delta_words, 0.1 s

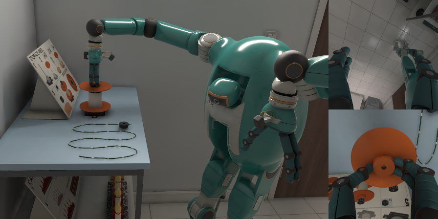R -272 408 1272, 0 100 1, 13 1 -99, 37, tips 0 -27 144, 12 28 146, -12 27 146. L 289 368 640, 0 100 0, -53 0 85, 126, tips 0 75 145, 12 -74 147, -12 -74 147. Base. Camera 554, 3 37 93, 100 -9 0

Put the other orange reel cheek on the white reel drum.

R down 5 tipaway 0 close 15t500526490i500478494m500479494 B500500500
